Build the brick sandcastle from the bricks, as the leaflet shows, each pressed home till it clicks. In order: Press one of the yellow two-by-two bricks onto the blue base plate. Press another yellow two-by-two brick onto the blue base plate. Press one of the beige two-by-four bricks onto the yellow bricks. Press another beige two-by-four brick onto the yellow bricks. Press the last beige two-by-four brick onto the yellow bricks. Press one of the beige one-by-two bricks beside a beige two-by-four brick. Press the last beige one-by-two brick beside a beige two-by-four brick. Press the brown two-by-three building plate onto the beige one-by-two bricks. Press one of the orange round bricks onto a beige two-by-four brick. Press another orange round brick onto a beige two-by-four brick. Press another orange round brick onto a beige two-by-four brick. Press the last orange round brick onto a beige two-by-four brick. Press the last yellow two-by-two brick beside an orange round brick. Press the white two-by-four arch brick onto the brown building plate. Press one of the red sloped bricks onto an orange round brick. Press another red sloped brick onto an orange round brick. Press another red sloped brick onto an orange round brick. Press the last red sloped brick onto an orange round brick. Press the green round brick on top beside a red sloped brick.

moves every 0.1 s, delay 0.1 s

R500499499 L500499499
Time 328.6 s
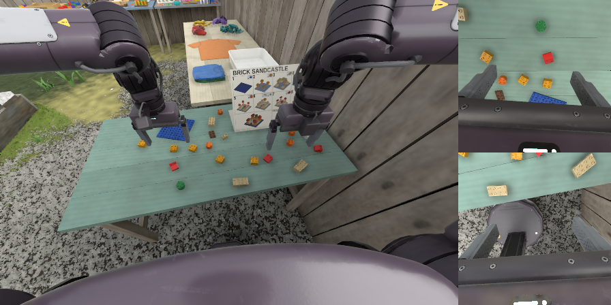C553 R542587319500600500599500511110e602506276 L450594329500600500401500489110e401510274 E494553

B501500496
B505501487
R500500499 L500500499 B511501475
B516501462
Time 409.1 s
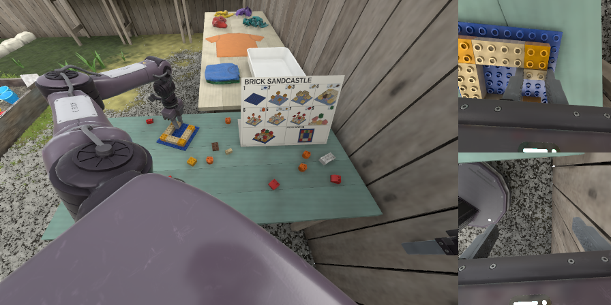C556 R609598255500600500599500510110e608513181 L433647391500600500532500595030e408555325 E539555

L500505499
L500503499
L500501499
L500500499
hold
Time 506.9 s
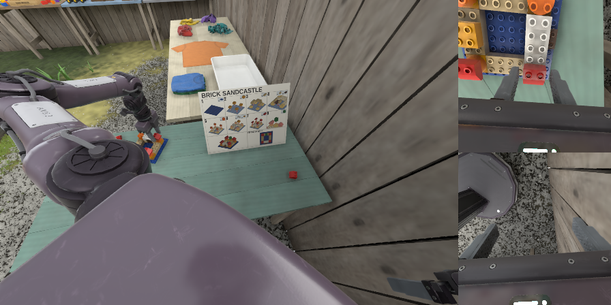C556 R593597240500600500599500510110e608521168 L404653377500600500519500598045e396550311 E539555

L500480499
L507478495e493501492
L519487488501501500500
L534495480
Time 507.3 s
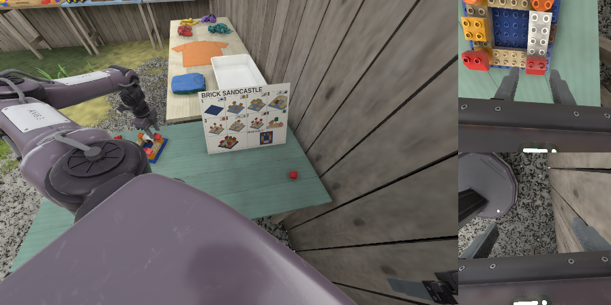C556 R593597240500600500599500510110e608521168 L406646376500600500519500598045e395549309 E539555

L548498472
L557499468
L560499467
L561501468
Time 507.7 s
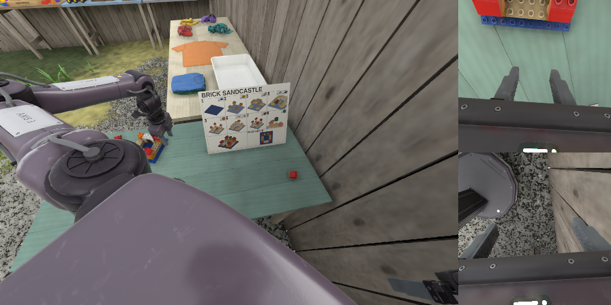C556 R593597240500600500599500510110e608521168 L428646364500600501519499598045e392548305 E539555

L561502470
L561503472
L562503474
L563503476
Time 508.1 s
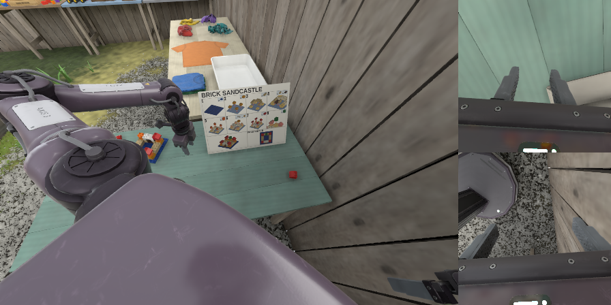C556 R592597240500600500599500510110e608521168 L455647352500600501520499598045e397550312 E539555

L563503477499500500500e538511539
L564503478e545509540
L564503480e551510537
L564504481e556511533
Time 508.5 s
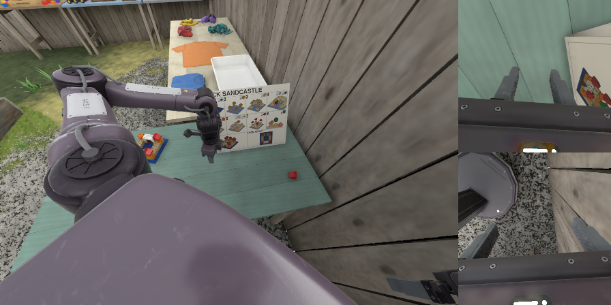C556 R592598240500600500599500510110e608521168 L484649342500600500520500598045e413555329 E539555

L565504481e562510528
L565504483e567502523
L565505484500501499500e572498516
L566505487e571495509
